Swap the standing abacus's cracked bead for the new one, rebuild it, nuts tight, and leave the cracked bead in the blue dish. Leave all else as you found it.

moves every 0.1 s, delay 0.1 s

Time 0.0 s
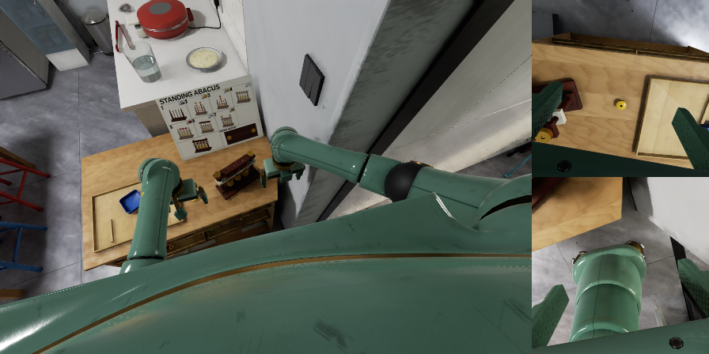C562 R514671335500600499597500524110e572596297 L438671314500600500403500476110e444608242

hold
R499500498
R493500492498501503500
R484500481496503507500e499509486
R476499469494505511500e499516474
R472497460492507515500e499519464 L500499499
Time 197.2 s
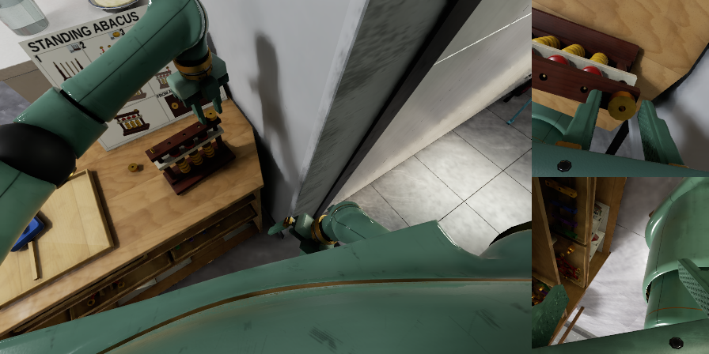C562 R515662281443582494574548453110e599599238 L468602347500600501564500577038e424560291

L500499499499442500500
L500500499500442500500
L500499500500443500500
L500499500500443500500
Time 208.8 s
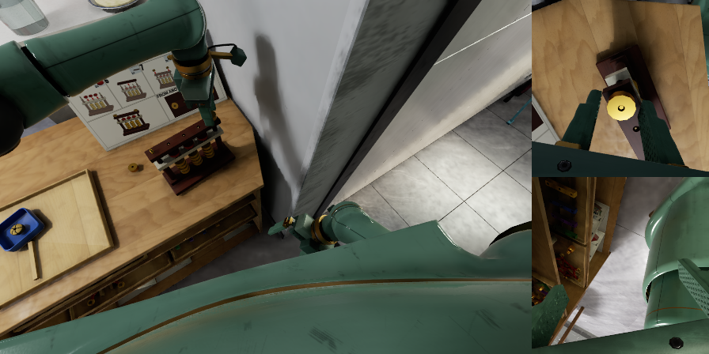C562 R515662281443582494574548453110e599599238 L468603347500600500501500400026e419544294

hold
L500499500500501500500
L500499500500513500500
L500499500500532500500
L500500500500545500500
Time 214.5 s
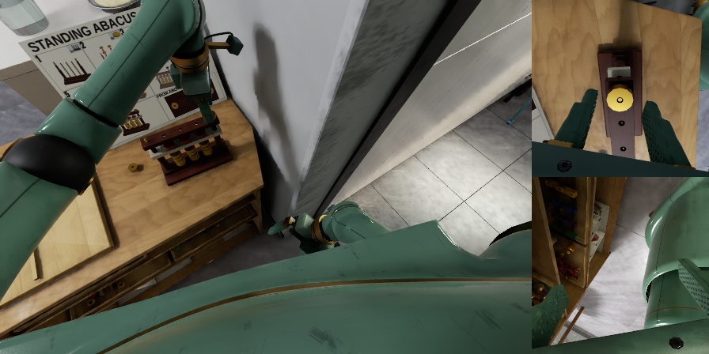C562 R515662281443582494574548453110e599599238 L468598347500600500518500402045e428565290

L479493500500472500500
L473494499500463500500
L468495499500457500500e475493495
L466495500500455500500
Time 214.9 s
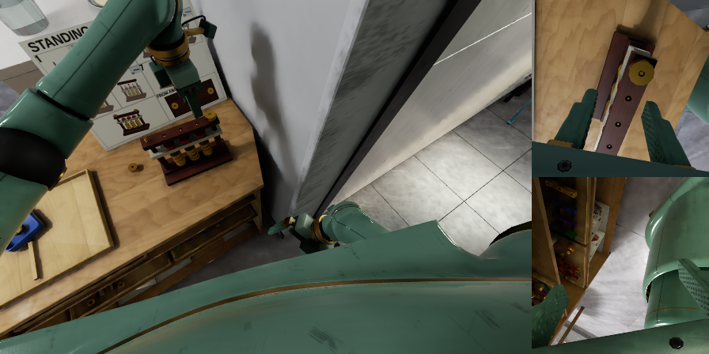C562 R515662281443582494574548453110e599599238 L458595347500600501558501418045e420560289

L465495500499453499500
L465495499499453500500
L465498498500452500500
L465503497500452500500
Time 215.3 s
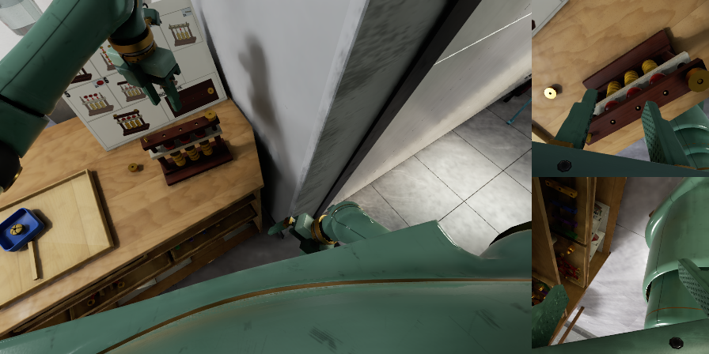C562 R515662281443582494574548453110e599598238 L444593347500600500596500473045e410556287

L466509494500453500500
L466516492500452500500
L467524490500452500500
L468530488499453500500e482514480
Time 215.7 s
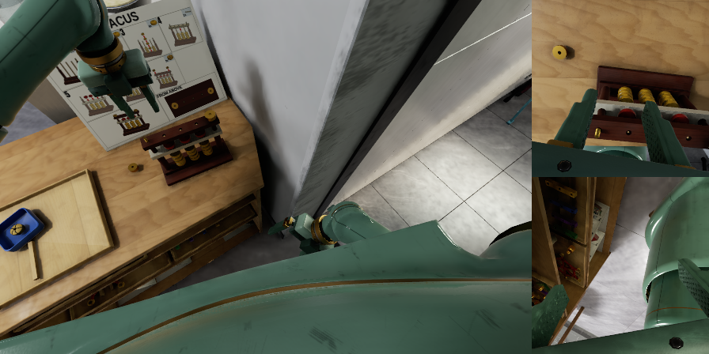C562 R515662281443582494574548453110e599598238 L429598345500600501591499542045e399555281

L469535486499454500500
L468539485500453500500
L468539484500452500500
L469537485500454500500
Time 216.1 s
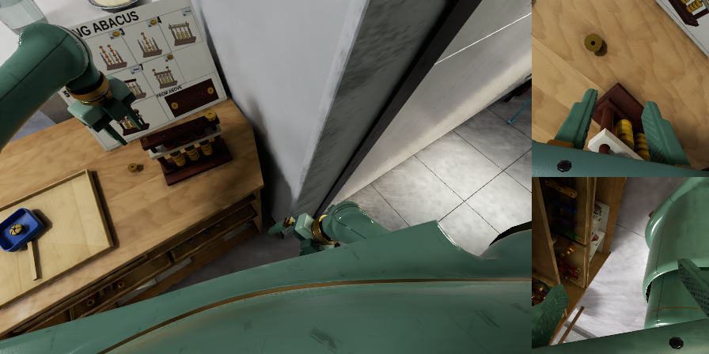C562 R515661281443582494574548453110e599598237 L416613339500600500543500590045e392561272

L472534487500458501500
L475531488500463501500
L481523490500472500500
L486517492500479500500
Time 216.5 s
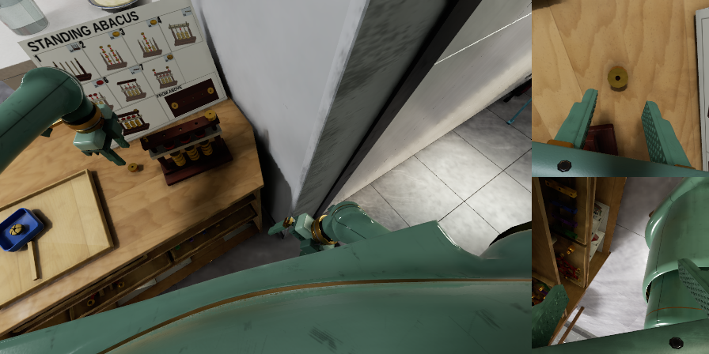C562 R515661281443582494574548453110e599598237 L405627334500600500487500599045e388565264

L492509496500489500500
L497503499500496500500
L500499500
hold
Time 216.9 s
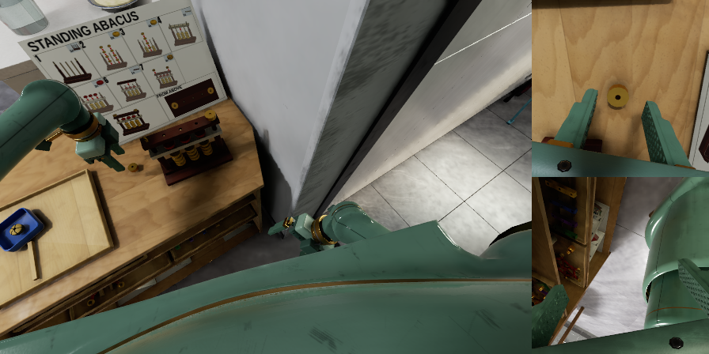C562 R515661281443582494574548453110e599598237 L402631332500600500472500596045e387567262

L501500500
L503508501
L506516501
L506519501
L505518501
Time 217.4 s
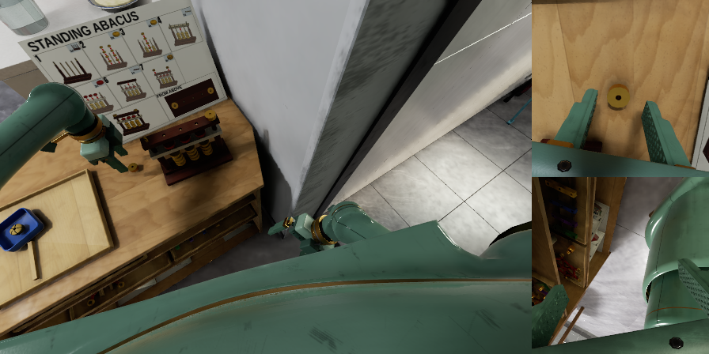C562 R515661281443582494574548453110e599598237 L403634333500600500472500596045e388568262

L503516501
L502513500
L501509499
hold
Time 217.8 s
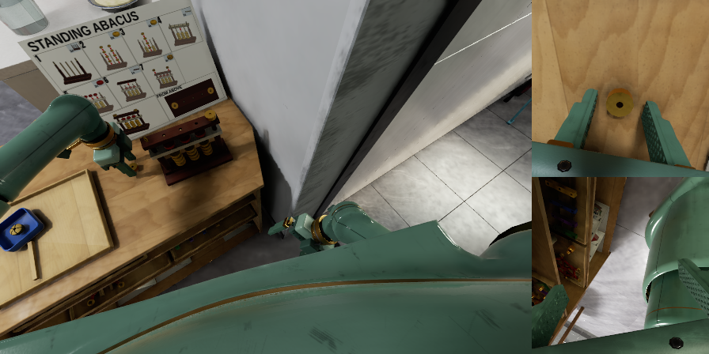C562 R515661281443582494574548453110e599598237 L405641333500600500473500596045e391571263

hold
L499499500501500500460
L499499500500500500460
L500499500500500500469
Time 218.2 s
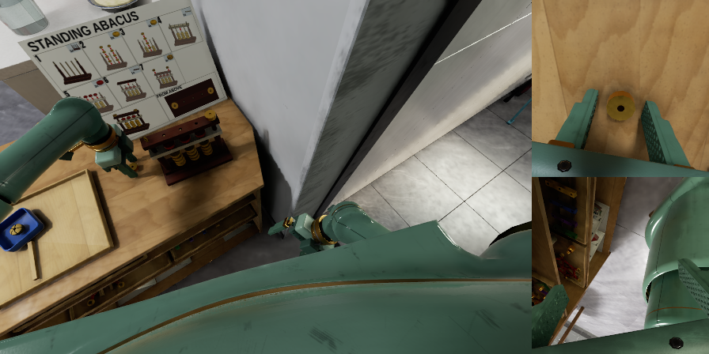C562 R515661281443582494574548453110e599598237 L405642333500600500473500596031e391572263

hold
hold
hold
L500490500500498500500
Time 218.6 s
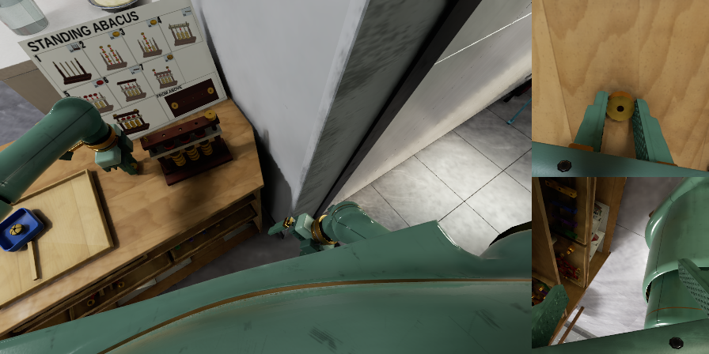C562 R515661281443582494574548453110e599598237 L405642333500600500473500596025e391572263

L501481500500495500500
L504475499500488500500
L506474498500479500500
L508469498499469500500
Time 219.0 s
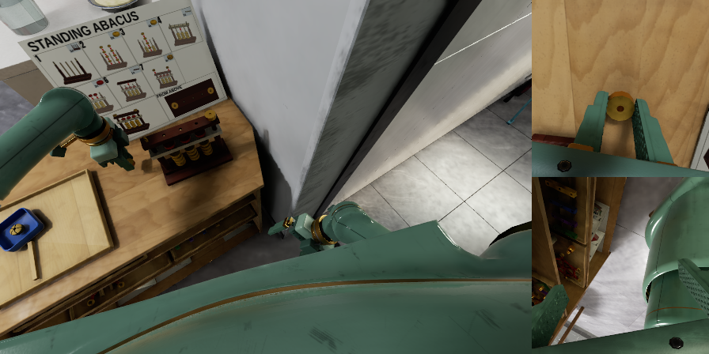C562 R515661281443582494574548453110e599598237 L406634333500600501461499592025e389569263

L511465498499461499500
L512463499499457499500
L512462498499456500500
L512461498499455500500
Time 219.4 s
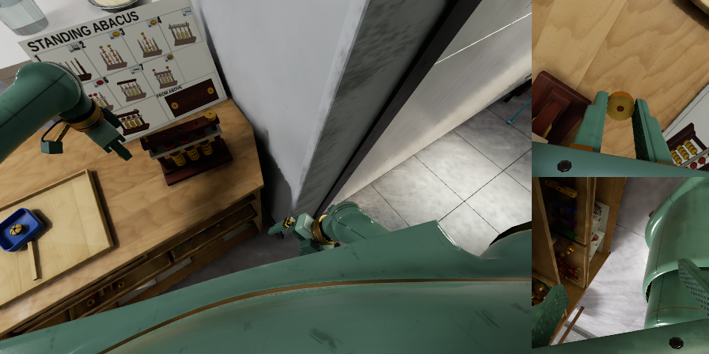C562 R515661281443582494574548453110e599598237 L410620332500600500418500557025e386563263

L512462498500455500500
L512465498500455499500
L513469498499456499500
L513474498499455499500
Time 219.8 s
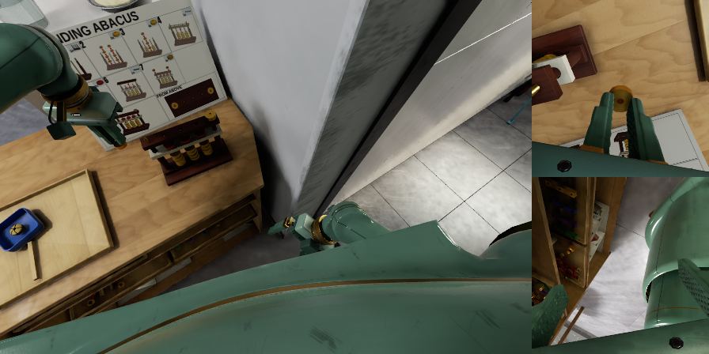C562 R515661281443582494574548453110e599598237 L415605331500600501400500495000e383554265

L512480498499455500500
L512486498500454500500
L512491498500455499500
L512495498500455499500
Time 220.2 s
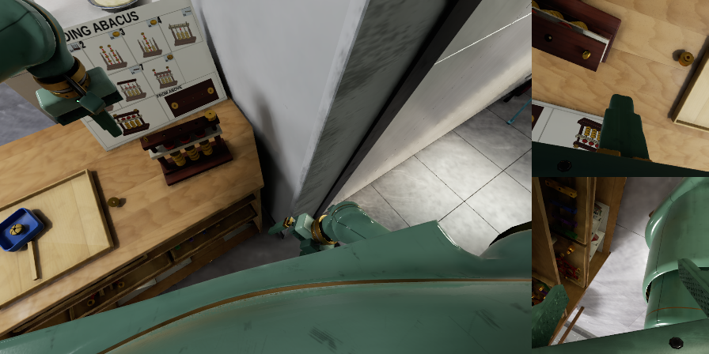C562 R515661281443582494574548453110e599598237 L420597331499600500424500435000e383546268

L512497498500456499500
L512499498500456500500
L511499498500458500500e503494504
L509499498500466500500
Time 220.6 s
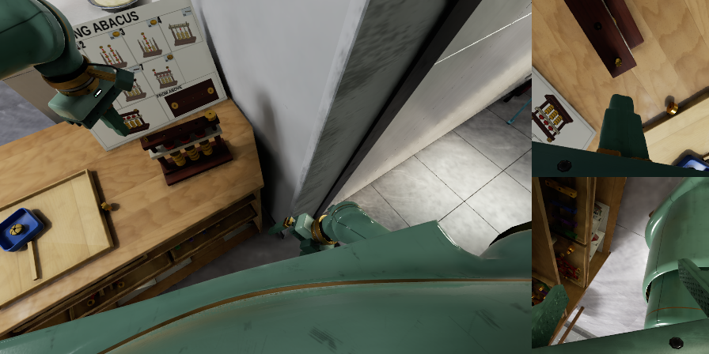C562 R515661281443582494574548453110e599598237 L425597330500600500478500402000e383541270

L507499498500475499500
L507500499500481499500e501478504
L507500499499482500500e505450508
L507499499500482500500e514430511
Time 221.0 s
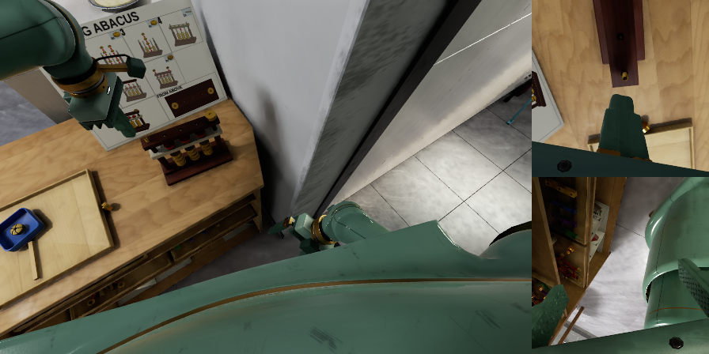C562 R515662281443582494574548453110e599599238 L428597329500600500514500401000e384537271

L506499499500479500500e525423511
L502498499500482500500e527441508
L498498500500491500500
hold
